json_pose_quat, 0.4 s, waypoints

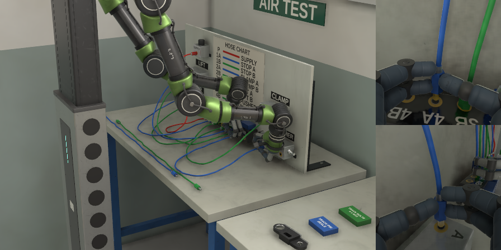R 523 -226 906, 3 82 -57, -6 57 82, 3, tips 0 -8 126, 12 11 131, -12 13 132. L 526 -30 886, 0 -12 -99, 3 99 -12, 4, tips 0 9 126, 12 -11 131, -12 -13 131. Base. Camera -677 -1897 1776, 44 83 -35, 88 -47 -1
{"right": {"position": [0.523, -0.226, 0.906], "rotation": [0.027, -0.022, 0.885, 0.464], "gripper": 0.003, "thumb": [0.000, -0.008, 0.126], "index": [0.012, 0.011, 0.131], "middle": [-0.012, 0.013, 0.132]}, "left": {"position": [0.526, -0.030, 0.886], "rotation": [0.001, -0.015, -0.998, 0.059], "gripper": 0.004, "thumb": [0.000, 0.009, 0.126], "index": [0.012, -0.011, 0.131], "middle": [-0.012, -0.013, 0.131]}, "base": [0.000, 0.000, 0.000]}

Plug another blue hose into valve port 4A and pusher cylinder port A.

{"right": {"position": [0.532, -0.225, 0.906], "rotation": [0.028, -0.021, 0.885, 0.464], "gripper": 0.000, "thumb": [0.000, 0.006, 0.117], "index": [0.012, -0.002, 0.122], "middle": [-0.012, -0.003, 0.122]}, "left": {"position": [0.534, -0.029, 0.887], "gripper": 0.000, "thumb": [0.000, 0.000, 0.122], "index": [0.012, 0.000, 0.125], "middle": [-0.012, -0.002, 0.125]}}
